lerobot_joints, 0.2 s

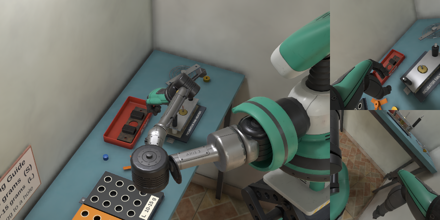R joints -41 43 3 136 43 -45 -24, 262 -200 693, 0 0 -100, 70 71 0, 96, tips 15 -12 123, 21 106 124, 4 106 125, -12 107 122, -28 104 102. L joints 95 81 -87 139 52 -80 77, 436 258 930, 1 0 -100, -96 -27 -1, 28, tips 15 -26 124, 24 -68 125, 6 -68 125, -10 -41 66, -21 -39 59. Torso joints 216. Base. Camera -554 938 2123, 59 -41 -70, -57 -82 0
{"right_j1.pos": -41.1, "right_j2.pos": 42.8, "right_j3.pos": 3.0, "right_j4.pos": 136.1, "right_j5.pos": 43.1, "right_j6.pos": -44.8, "right_j7.pos": -24.2, "right_grip.pos": 100, "right_thumb_x.pos": 15.0, "right_thumb_y.pos": -12.0, "right_thumb_z.pos": 123.1, "right_index_x.pos": 21.1, "right_index_y.pos": 105.7, "right_index_z.pos": 124.2, "right_middle_x.pos": 4.0, "right_middle_y.pos": 106.3, "right_middle_z.pos": 125.3, "right_ring_x.pos": -12.5, "right_ring_y.pos": 106.7, "right_ring_z.pos": 121.6, "right_little_x.pos": -28.1, "right_little_y.pos": 104.4, "right_little_z.pos": 102.2, "left_j1.pos": 94.7, "left_j2.pos": 81.1, "left_j3.pos": -86.9, "left_j4.pos": 139.0, "left_j5.pos": 51.9, "left_j6.pos": -79.9, "left_j7.pos": 77.3, "left_grip.pos": 29, "left_thumb_x.pos": 14.6, "left_thumb_y.pos": -25.7, "left_thumb_z.pos": 124.1, "left_index_x.pos": 24.0, "left_index_y.pos": -68.2, "left_index_z.pos": 125.2, "left_middle_x.pos": 5.8, "left_middle_y.pos": -68.2, "left_middle_z.pos": 124.9, "left_ring_x.pos": -10.1, "left_ring_y.pos": -40.6, "left_ring_z.pos": 65.7, "left_little_x.pos": -21.1, "left_little_y.pos": -38.8, "left_little_z.pos": 59.5, "t1.pos": 215.5, "forward.pos": 0.0, "left.pos": 0.0, "turn_left.pos": 0.0}

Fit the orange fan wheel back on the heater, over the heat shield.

{"right_j1.pos": -41.0, "right_j2.pos": 42.8, "right_j3.pos": 3.0, "right_j4.pos": 136.1, "right_j5.pos": 43.1, "right_j6.pos": -44.9, "right_j7.pos": -24.2, "right_grip.pos": 100, "right_thumb_x.pos": 14.9, "right_thumb_y.pos": -12.0, "right_thumb_z.pos": 123.1, "right_index_x.pos": 21.1, "right_index_y.pos": 105.6, "right_index_z.pos": 124.2, "right_middle_x.pos": 3.9, "right_middle_y.pos": 106.3, "right_middle_z.pos": 125.3, "right_ring_x.pos": -12.6, "right_ring_y.pos": 106.7, "right_ring_z.pos": 121.6, "right_little_x.pos": -28.2, "right_little_y.pos": 104.3, "right_little_z.pos": 102.2, "left_j1.pos": 91.5, "left_j2.pos": 92.3, "left_j3.pos": -88.0, "left_j4.pos": 140.6, "left_j5.pos": 50.9, "left_j6.pos": -71.0, "left_j7.pos": 70.8, "left_grip.pos": 29, "left_thumb_x.pos": 14.7, "left_thumb_y.pos": -26.0, "left_thumb_z.pos": 124.2, "left_index_x.pos": 24.0, "left_index_y.pos": -67.7, "left_index_z.pos": 125.2, "left_middle_x.pos": 5.8, "left_middle_y.pos": -67.6, "left_middle_z.pos": 124.8, "left_ring_x.pos": -10.1, "left_ring_y.pos": -40.6, "left_ring_z.pos": 65.2, "left_little_x.pos": -20.8, "left_little_y.pos": -38.9, "left_little_z.pos": 59.7, "t1.pos": 215.5, "forward.pos": 0.0, "left.pos": -0.1, "turn_left.pos": 0.0}
